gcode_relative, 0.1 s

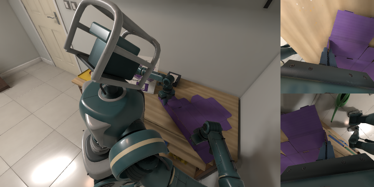R 422 -176 57, 1 11 -99, -100 1 -1, 3. L 417 152 55, 0 -11 -99, 100 0 0, 3. Base. Camera -11 -340 776, 29 65 -71, 92 -38 3

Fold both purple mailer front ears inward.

T1 G91 G1 X0.7 Y0.4 Z0.1 A-0.2 B0.1 C0.9 S0.4
T2 G91 G1 X0.8 Y0.4 Z0.0 A0.0 B-0.2 C-0.8 S1.3
